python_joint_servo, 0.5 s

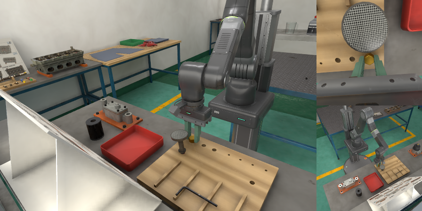R joints -10 39 86 0 55 11, 562 25 35, -1 0 -100, -1 -100 0, 23. Torso joints 441. Base. Camera 1056 329 465, -65 -60 -46, -65 76 -7
arm.servo_j([-0.180, 0.683, 1.499, -0.003, 0.965, 0.194])
arm.gripper.move(0.023)
torso.move(0.441)
base.move(0.000, 0.000, 0.000)

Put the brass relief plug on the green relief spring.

arm.servo_j([-0.158, 0.603, 1.490, -0.008, 1.008, 0.115])
arm.gripper.move(0.014)
